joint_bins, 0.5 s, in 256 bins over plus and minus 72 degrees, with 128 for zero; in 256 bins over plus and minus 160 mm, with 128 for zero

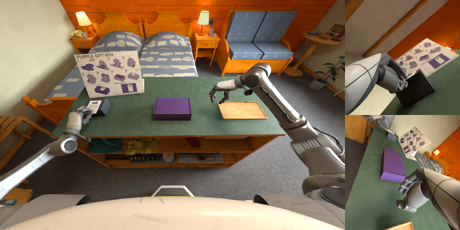R joints 31 50 -18 114 74 -80 -15, 604 -259 152, 0 0 -100, 51 86 0, 22, tips 15 31 134, 25 69 135, 6 70 135, -11 70 131. L joints -10 63 -17 90 -100 -29 162, 575 511 78, 82 6 -57, -57 -3 -82, 3, tips 17 -42 134, 25 -61 135, 7 -62 135, -11 -58 132. Torso joints 794. Base. Head 0 52. Camera 129 1 631, 61 0 -79, 0 -100 0

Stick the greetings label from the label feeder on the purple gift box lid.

128 128 128 128 128 128 128 56 128 128 128 128 128 128 128 128 128 128 128 128 126 130 133 134 138 135 119 0 127 127 128 128 128 128 128 128 128 128 128 128 128 128 128 128 128 128
